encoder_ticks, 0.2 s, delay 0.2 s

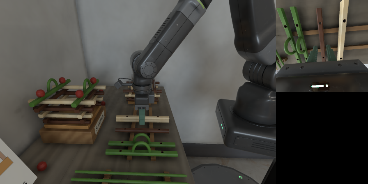R joints -29 43 99 0 38 12, 476 156 76, 0 0 -100, 29 -96 0, 27. Torso joints 428. Base. Camera 331 597 397, 31 -86 -40, -94 -34 -1
1719,2540,3175,2048,2478,2186,27,428,0,0,2048

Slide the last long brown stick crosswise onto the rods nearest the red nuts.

1719,2580,3177,2048,2435,2186,27,428,0,0,2048
